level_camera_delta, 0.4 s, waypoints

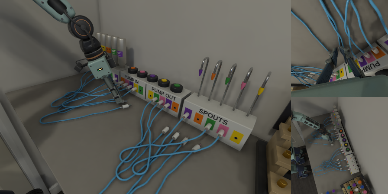R -98 326 527, 36 93 9, -23 0 97, 17. Base. Camera 1227, 3 52 85, 100 -6 0

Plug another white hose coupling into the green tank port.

R503506497499500500499 B500500500
